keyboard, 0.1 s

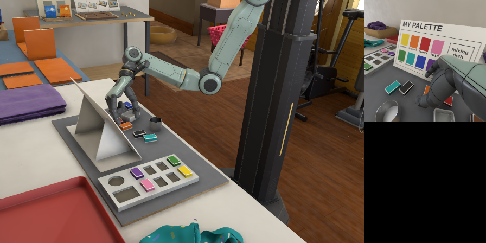R -174 625 1170, 36 85 -39, -72 -1 -69, 44, tips 20 13 149, 20 99 150, 8 53 89, -14 49 80. Base. Camera 689, 3 47 88, 100 -6 0

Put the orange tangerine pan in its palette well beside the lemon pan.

> a4 f3 w4 x1
